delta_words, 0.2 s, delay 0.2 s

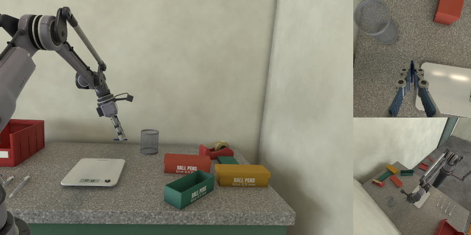R -206 266 938, 37 93 8, 19 0 -98, 5. Camera 371, 1 19 98, 100 -5 0

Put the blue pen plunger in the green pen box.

R right 71 up 3 near 67 ccw 10 open 1
